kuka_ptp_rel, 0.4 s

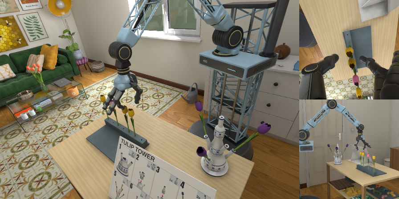R joints 9 39 12 95 -10 45 4, 776 -2 293, 4 1 -100, 100 6 4, 62, tips 0 -44 176, 30 125 157, 0 41 178, -30 125 156. Torso joints 571. Base. Camera 998 709 776, -37 -76 -54, -86 50 -11

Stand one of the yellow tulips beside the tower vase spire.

PTP_REL {A1 -0.70, A2 3.42, A3 -0.92, A4 0.19, A5 -0.63, A6 -3.63, A7 0.46}
GRIP(33.6)
SET_thumb({thumb_x 0.0, thumb_y 14.0, thumb_z 0.1})
SET_middle({middle_x 0.0, middle_y -13.9, middle_z 0.1})
